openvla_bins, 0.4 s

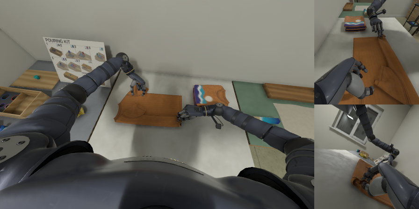R 144 91 652, -60 49 63, -80 -41 -45, 0, tips 17 42 122, 24 57 125, 7 57 124, -10 43 56, -22 42 51. L -126 -70 691, -17 89 43, -96 -6 -26, 29, tips 15 -16 124, 15 -77 125, 6 -44 74, -10 -40 66, -22 -39 59. Base. Head 8 60. Camera 638, 0 -50 -87

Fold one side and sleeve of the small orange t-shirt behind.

128 128 129 128 128 128 1 128 128 128 128 128 128 128 128 128 128 128 128 128 128 128 128 128 128 128 128 128 78 128 128 128 128 128 128 128 128 128 128 128 128 128 128 128 128 128 128 128 128
